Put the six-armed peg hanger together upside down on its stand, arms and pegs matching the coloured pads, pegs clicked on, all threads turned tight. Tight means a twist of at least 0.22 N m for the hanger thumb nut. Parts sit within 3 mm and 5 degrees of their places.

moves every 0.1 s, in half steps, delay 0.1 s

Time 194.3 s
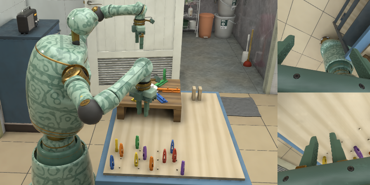C527 R503685557501600501582500443024e451654513 L503664741500600500521500402110e438623771

R471540410
R482544443
R492542472
R496526489
hold
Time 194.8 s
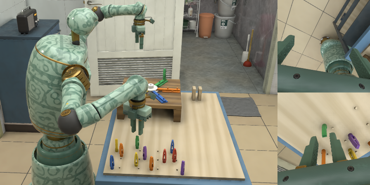C527 R499695543500600500582500443024e438661511 L503664741500600500521500402110e438623771

hold
hold
R500522500500504500500
R500544500500506500500e489514502
R498542498500504500500e493516503
R498528498
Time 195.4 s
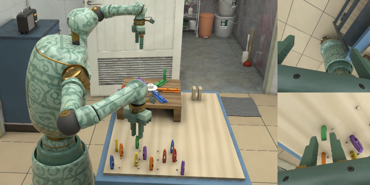C527 R499701543500600500581500441024e437663511 L503664741500600500521500402110e438623771

R498512500
hold
R500500500
R500500500500500500476
hold
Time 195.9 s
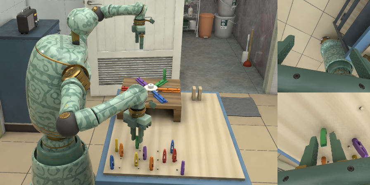C527 R499704543500600500580500441023e436663511 L503664741500600500521500402110e438623771

hold
hold
hold
hold
R499472504
R501442513
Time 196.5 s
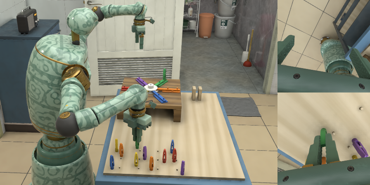C527 R499702543500600500580500440009e437663511 L503664741500600500521500402110e438623771

R510428539
R518428567
R526440596
R530454613
R533464622
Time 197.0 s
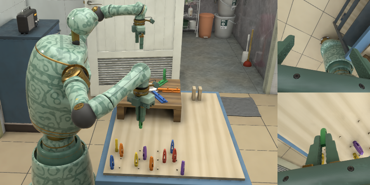C527 R505685563500600499580500441009e456652515 L503664741500600500521500402110e438623771

R532468626e604442556
R534470626e602442567
R534470626500498498500
R534472626
R534470626
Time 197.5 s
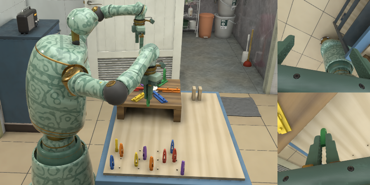C527 R514677597500600499581499441009e484637534 L503664741500600500521500402110e438623771

R534470624
R534470626
R534472626
R536472627502498498500
R536472625
